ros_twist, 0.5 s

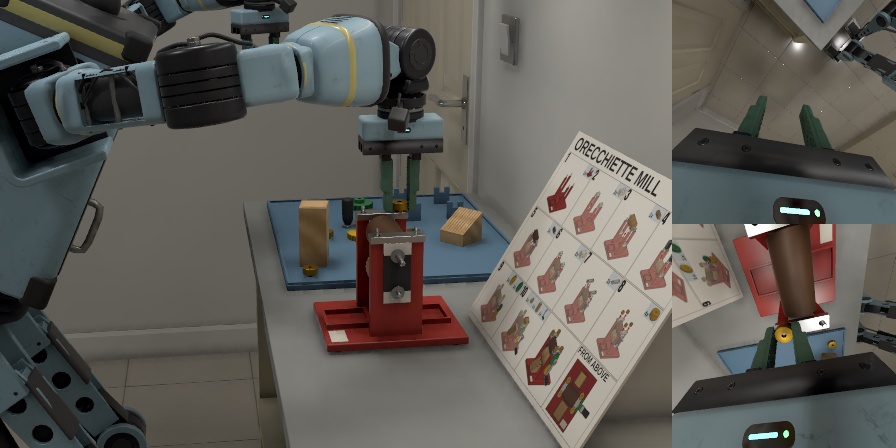R 535 -350 166, 0 0 -100, -100 -1 0, 22. L 384 401 254, 0 0 -100, -89 -45 -1, 47. Base. Camera 279 -1715 543, 12 95 -28, 99 -12 -1

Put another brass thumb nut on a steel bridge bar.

right_twist: {linear: {x: 0.000, y: 0.000, z: 0.010}, angular: {x: 0.00, y: 0.00, z: 0.00}}
right_gripper: {position: 0.035}
left_twist: {linear: {x: 0.000, y: 0.000, z: 0.000}, angular: {x: 0.00, y: 0.00, z: 0.00}}
left_gripper: {position: 0.047}
cmd_vel: {linear: {x: 0.000, y: 0.000}, angular: {z: 0.000}}
